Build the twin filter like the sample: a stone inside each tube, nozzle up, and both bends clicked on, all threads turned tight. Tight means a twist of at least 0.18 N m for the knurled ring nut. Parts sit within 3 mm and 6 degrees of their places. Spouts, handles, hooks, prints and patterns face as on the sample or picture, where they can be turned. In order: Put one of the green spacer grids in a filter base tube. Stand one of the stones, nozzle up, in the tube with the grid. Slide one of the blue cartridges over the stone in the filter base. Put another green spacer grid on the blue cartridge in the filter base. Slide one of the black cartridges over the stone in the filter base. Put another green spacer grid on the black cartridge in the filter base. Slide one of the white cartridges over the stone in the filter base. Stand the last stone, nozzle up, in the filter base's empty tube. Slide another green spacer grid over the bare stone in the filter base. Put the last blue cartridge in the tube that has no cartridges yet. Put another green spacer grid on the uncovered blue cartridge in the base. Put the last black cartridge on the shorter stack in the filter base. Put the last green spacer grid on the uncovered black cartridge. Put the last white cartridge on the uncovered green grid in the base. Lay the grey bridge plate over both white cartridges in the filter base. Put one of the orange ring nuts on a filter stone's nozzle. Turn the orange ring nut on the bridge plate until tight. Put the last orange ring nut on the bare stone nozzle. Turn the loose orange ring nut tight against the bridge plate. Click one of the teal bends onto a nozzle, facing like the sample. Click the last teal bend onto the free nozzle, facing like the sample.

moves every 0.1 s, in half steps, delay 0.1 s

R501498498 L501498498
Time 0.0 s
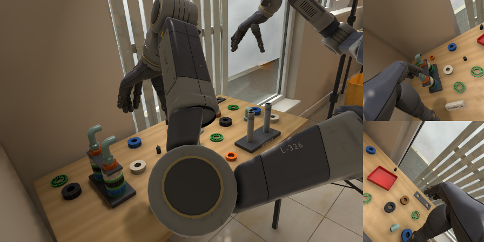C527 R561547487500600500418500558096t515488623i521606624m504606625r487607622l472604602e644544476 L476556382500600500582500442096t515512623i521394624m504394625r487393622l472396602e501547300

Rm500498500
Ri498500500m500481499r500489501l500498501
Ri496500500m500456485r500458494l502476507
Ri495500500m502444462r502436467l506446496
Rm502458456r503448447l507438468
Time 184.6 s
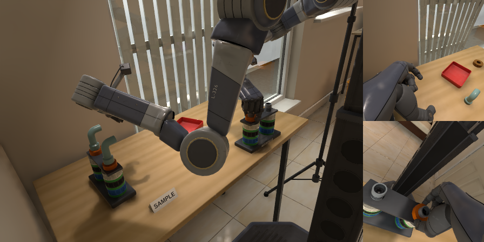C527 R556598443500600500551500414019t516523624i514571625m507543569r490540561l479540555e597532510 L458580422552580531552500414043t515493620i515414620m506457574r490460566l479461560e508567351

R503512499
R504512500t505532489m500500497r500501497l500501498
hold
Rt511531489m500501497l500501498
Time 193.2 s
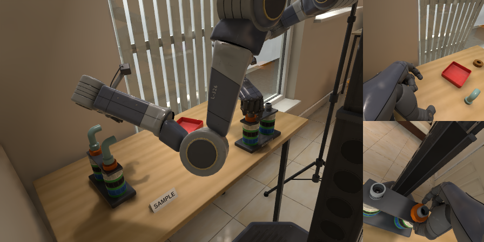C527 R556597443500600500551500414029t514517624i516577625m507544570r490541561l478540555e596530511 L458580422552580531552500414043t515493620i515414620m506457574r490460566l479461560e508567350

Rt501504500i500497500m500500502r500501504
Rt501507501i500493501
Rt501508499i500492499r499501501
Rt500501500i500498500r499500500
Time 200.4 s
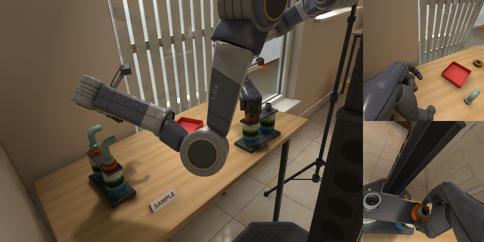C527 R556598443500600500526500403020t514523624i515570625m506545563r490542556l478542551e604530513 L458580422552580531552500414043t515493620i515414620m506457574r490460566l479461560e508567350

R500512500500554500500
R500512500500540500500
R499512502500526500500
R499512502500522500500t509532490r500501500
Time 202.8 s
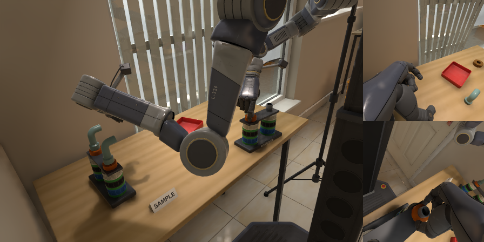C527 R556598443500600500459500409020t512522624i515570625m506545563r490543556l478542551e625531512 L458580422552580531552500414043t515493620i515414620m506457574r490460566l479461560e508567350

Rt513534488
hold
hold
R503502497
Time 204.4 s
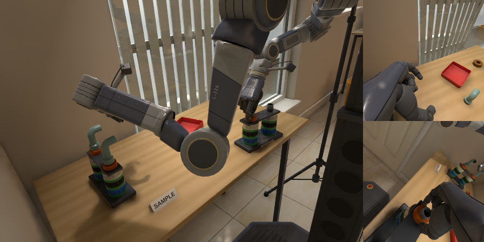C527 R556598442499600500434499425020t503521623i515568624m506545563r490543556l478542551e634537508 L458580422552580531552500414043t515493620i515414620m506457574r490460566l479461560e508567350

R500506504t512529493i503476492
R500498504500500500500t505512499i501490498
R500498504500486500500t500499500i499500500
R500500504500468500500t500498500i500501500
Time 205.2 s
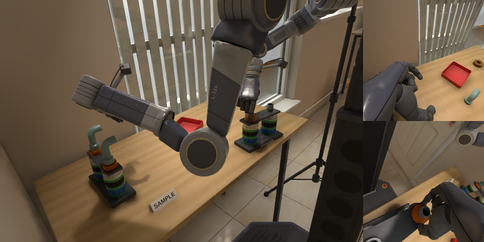C527 R556598443500600500461500408024t503519623i515572625m506545563r490543556l478542551e621530513 L458580422552580531552500414043t515493620i515414620m506457574r490460566l479461560e508567350

R501498498500418500500t509499501i500503500m500500506r500499505l501498506
R501500498500420500500t507501501m500500506r500499503
R500500500500436500500m500499505r500500502l500500503e426494489
R500500500500456500500t503501500r500500502l500500502
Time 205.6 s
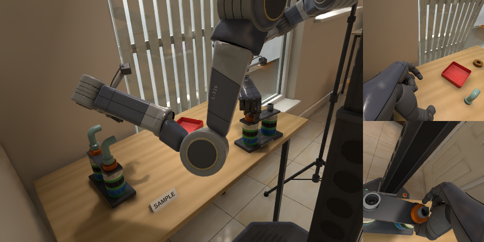C527 R556598443500600500531500405030t512515624i515577625m506544570r490541561l479539557e602529513 L458580422552580531552500414043t515493620i515414620m506457574r490460566l479461560e508567350

R502500501500476500500m500500502r500500502l500500502
Rt501500500r500500502
Rr500500502
Rt500504500i499497500r500499502
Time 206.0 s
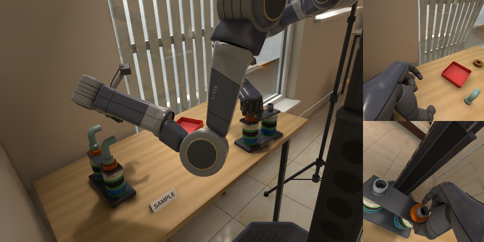C527 R555598443500600500550500414029t515516624i515577625m506544574r490541564l478539559e595528512 L458580422552580531552500414043t515493620i515414620m506457574r490460566l479461560e508567350

Rt500507500i499493500
Rt501508499i501493499m500500499
Rt500501500i500499500m500500501
Rt500502500i500498500m500500501
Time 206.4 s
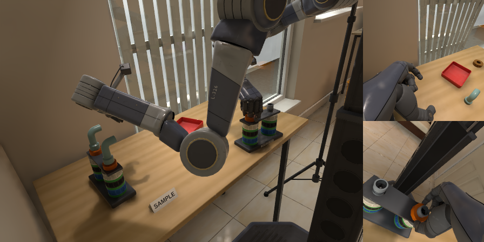C527 R556598443500600500550500413022t515521624i515572625m506544574r490540566l478539559e595528512 L458580422552580531552500414043t515493620i515414620m506457574r490460566l479461560e508567350

Rt501514497i501486497m500500499r500501498l500500499
Rt502527493i503474493m500500497r500500497l501500497
Rt503531490i505470490
Rm500500497r500500497
R503504499t503532489i504470489m500500497r500500497l500500498
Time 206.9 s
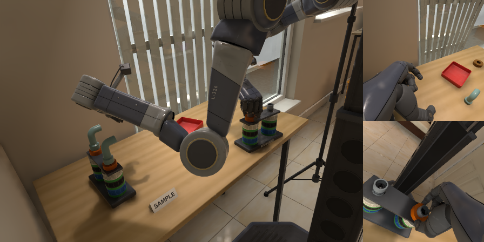C527 R555598443500600500550500413019t515523624i517570625m506543571r490540563l479539557e595528512 L458580422552580531552500414043t515493620i515414620m506457574r490460566l479461560e508567350

R504508500m500500497l500500498
R506512501m500500497r500500497l500501498
R504514500
Rm500500497r500501497l500501498
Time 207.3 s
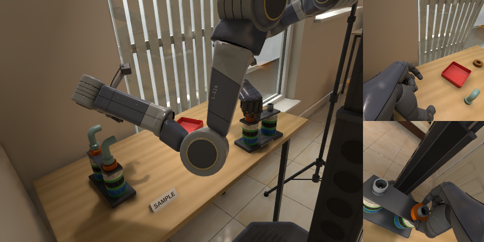C527 R556598443500600500550500413019t515523624i515570625m506544568r490540560l479540554e595528511 L458580422552580531552500414043t515493620i515414620m506457574r490460566l479461560e508567350

hold
Rm500500497l500501498
Rr499501498l500501498
R503512499500504500500
R503512499500522500500m500501499r499501499e522502505
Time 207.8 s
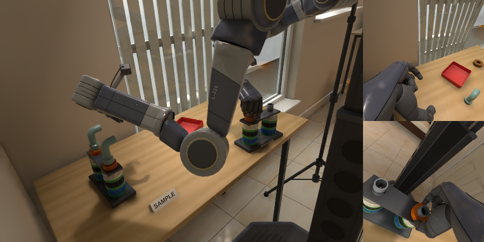C527 R556598443500600500550500413019t515523624i515570625m506544564r490541557l478541552e595528511 L458580422552580531552500414043t515493620i515414620m506457574r490460566l479461560e508567350

R503514499500542500500e544504509
R502512501500552500500m500501499r500502500
R500512500502554501500
R498512499502556501500
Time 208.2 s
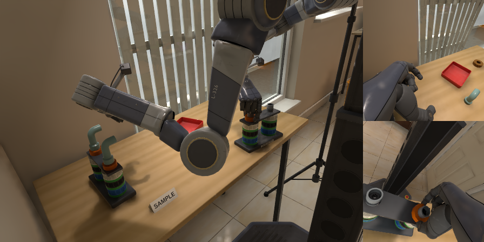C527 R556598443500600500526500403019t508523623i517569625m506545563r490542556l478542551e603529513 L458580422552580531552500414043t515493620i515414620m506457574r490460566l479461560e508567351

R496512500499554502500e556508501
R496510500499542502500t518532491
R495510502502528501500t516531491
R498500499500498500500
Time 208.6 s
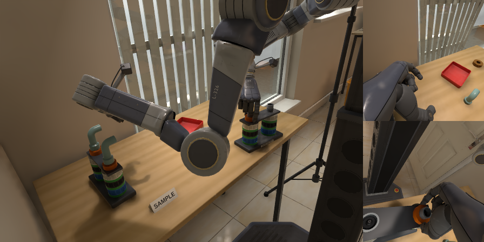C527 R557599442500600499492499400017t499523622i518567624m506545563r490543556l478542551e615529514 L458580422552580531552500414043t515493620i515414620m506457574r490460566l479461560e508568350

hold
R498502499500500500500
hold
hold
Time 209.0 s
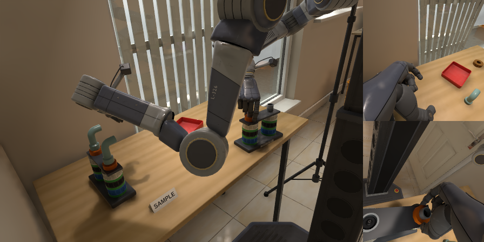C527 R557598442501600499493499400018t500523622i518567624m506545563r490543556l478542551e614529514 L458580422552580531552500414043t515493620i515414620m506457574r490460566l479461560e508567350

R500506500
R500512500500504500500
R500512500500516500500
R500510500502530501500
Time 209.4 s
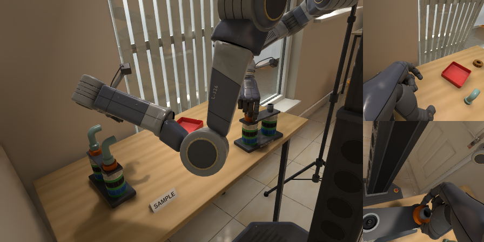C527 R557599442500600499492499400018t499522622i518566624m506545563r490543556l478542551e615530514 L458580422552580531552500414043t515493620i515414620m506457574r490460566l479461560e508567350

R500510500502536501500
R499510502500534500500t522532492i502475491e530504496
R499510502500522500500e518500499
hold
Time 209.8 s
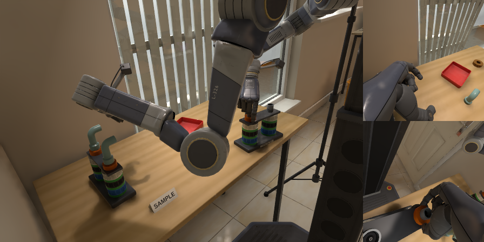C527 R557599442500600499471499404017t497523621i519565624m506545563r490543556l478542551e621530513 L458580422552580531552500414043t515493620i515414620m506457574r490460566l479461560e508567350

R504510502501504498500
hold
hold
R503500499500500500500t521531491i497475489
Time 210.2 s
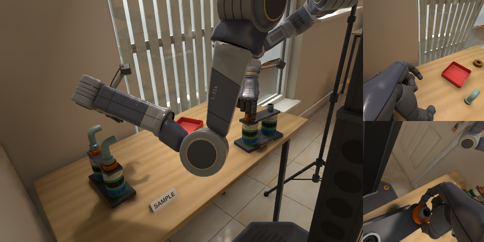C527 R556599442500600499467499406016t499524622i523565624m506545563r490543556l478542551e622530513 L458580422552580531552500414043t515493620i515414620m506457574r490460566l479461560e508568350

hold
hold
hold
Rt523532491i500474490
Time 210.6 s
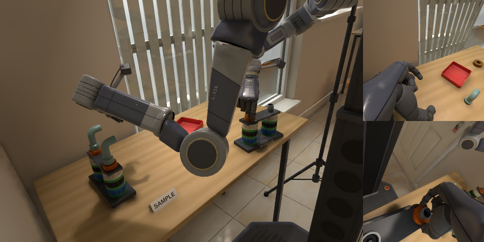C527 R556598442500600499468499405017t499523622i520566624m506545563r490543556l478542551e621530513 L458580422552580531552500414043t515493620i515414620m506457574r490460566l479461560e508568350

R501500498500500500500
hold
R500500500i503476491
hold
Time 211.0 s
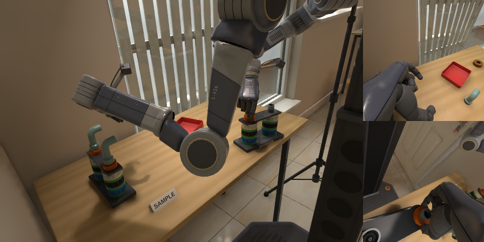C527 R556598442500600499470499405019t498521622i515565624m506545563r490543556l478542551e621530513 L458580422552580531552500414043t515493620i515414620m506457574r490460566l479461560e508568350

hold
hold
R503500499500500500500 L503500499
hold
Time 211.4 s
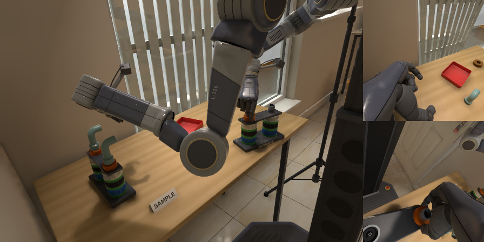C527 R556598442500600499470499405019t499521622i515566624m506545563r490543556l478542551e621530514 L458580422552580531552500414043t515493620i515414620m506457574r490460566l479461560e508568350

hold
hold
R503500497t516527495i503481494 L499502506499496502500
Rt506509499i501493498 L495506517498492504500
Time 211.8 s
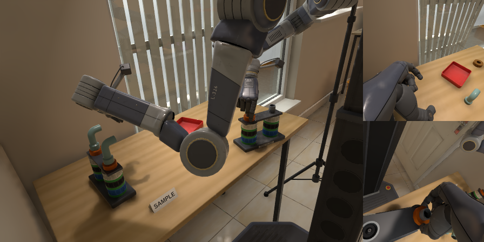C527 R556598443500600499471499404020t500521622i515566624m506545563r490543556l478542551e620529514 L458581422552580531552500414043t515493620i515414620m506457574r490460566l479461560e508568350

R503498497500506500500t500499500i500501500 L490512533495486507500
R504492500500510500500t500498500i500502500 L482518545493480510500
R506474507500510500500t501497500i500503500 L478524556493474512500
R503456517499508497500i500502500 L475528566490470513500
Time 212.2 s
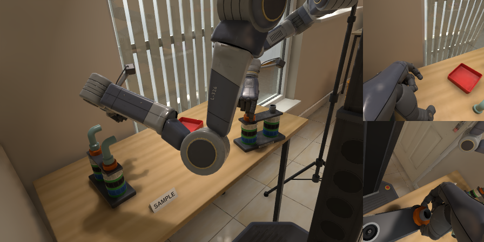C527 R556598442500600499467499406023t499518622i515568625m506545563r490543556l478542551e621529514 L455584429545583533560500420043t515493620i515414620m506457574r490460566l479461560e509569353

R503444532498510495500t502497500i500502500m500500501r500499501l500500501 L473528571488468512500
R505440544499514493500t508501501m500499505r500498503l501498503 L471528570488466512500
R505452557496520489500t511503502i500502501m500498507r500497504l501498505 L471530570488466512500e475496526
R507472569494524489500t511504502m500498508r500498506l500499503 L472530568486468511500
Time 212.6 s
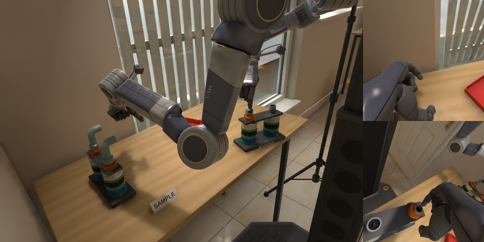C527 R557586449504600498459500409026t502516623i515570625m506544564r490542557l478541552e627523515 L448590444529589534577499437043t515493620i515414620m506457574r490460566l479461560e507570359

R507496578494526489500t508504501m500500506r500500504l500500502e545486492 L469530556484468511500
R506518579492526488500m500501504r500500504l500500502e537496490 L465530539485468509500
R506536581492526488500m500501502 L457528514485466509500
R506550581492526488500t501501500m500500502r500500502l500500502 L452528490485466509500
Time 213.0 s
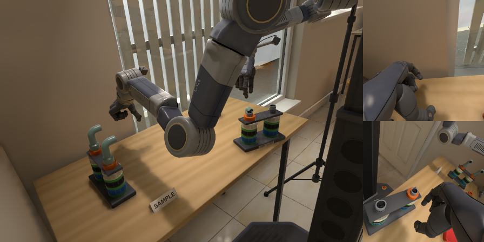C527 R558584466511599491442499418022t514520624i515572626m506543573r490541563l478540556e638520513 L440598456515594529590499457043t515493620i515414620m506457574r490460566l479461560e499568366

R506556579491526490500m500500501r500500502l500500502 L448530468486468507500
R509556578491526490500 L446530454485468504500
R508554580491526490500e499522493 L444530449483468503500
R505554577492524492500e488520497 L444530449481470503500
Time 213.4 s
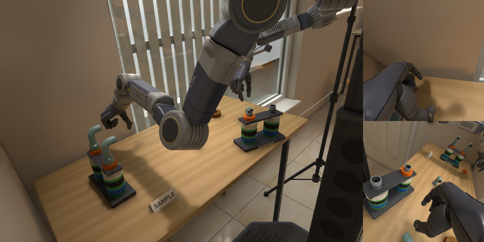C527 R560596484517597481427500432021t514521624i515572626m506543574r490540566l478540558e642526510 L428605451504598520598499481043t515493620i515414620m506457574r490460566l479461560e496566370

R505548568492520492500l501499501 L444530449482468501500
R506538555494518493500 L446528450484468502500
R505526539497514497500 L452526455485474500500e468476519
R503516523498508499500 L460520463487478501500
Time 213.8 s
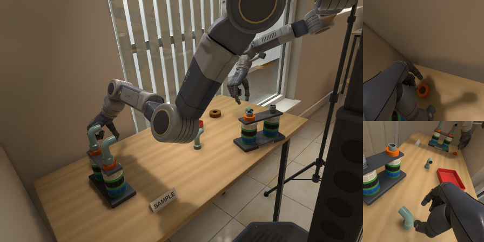C527 R561607499519594472417500445021t514521624i515572626m506543574r490540566l479539559e639531509 L415612439500600508600499505043t515493620i515414620m506457574r490460566l479461560e491563374

R502506510 L471514472491484500500
L484508482496490500500
L493502490497494501500
hold
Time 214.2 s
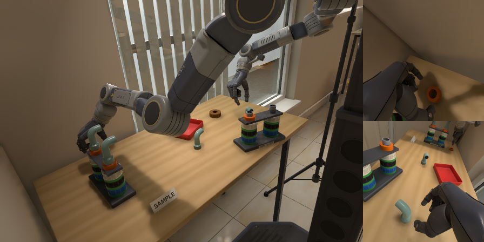C527 R561609502519594470415500448021t514521624i515572626m506543574r490540566l479539560e639532508 L408615433500600500598500518043t515493620i515414620m506457574r490460566l479461560e486559377

hold
hold
L501500498t500501500i500498501
Lt500505502i500494503
Lt502511504i500488504
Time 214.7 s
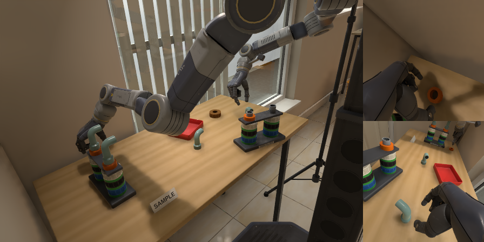C527 R561609502519594470415500448021t514521624i515572626m506543574r490540566l479539560e639532508 L408615432500600500598500519043t515493620i515414620m506457574r490460566l479461560e486559377

Lt500515504i501485503
Lt501513502i501488501
Lt500509499
Lt499504499
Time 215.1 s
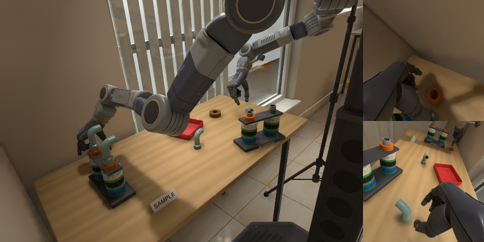C527 R561609502519594470415500448021t514521624i515572626m506543574r490540566l479539560e639532508 L407616432500600500598500519067t516508624i515396624m506457574r490460566l479461560e486559377

Li500499500
hold
hold
hold
Lt500492501i499507501
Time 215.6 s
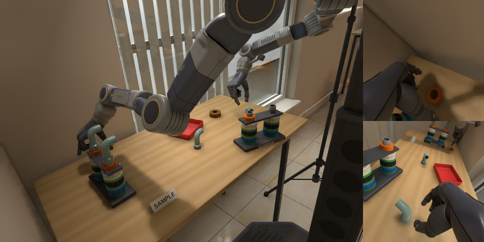C527 R561609502519594470415500448021t514521624i515572626m506543574r490540566l479539560e639532508 L407616432500600500598500519071t515512623i516395624m506457574r490460566l479461560e486559377

L503500499t500488501i499512501
L501502498t500487501i500512501
L501504498t500487500i500507499
L500504500t500487500i500508499
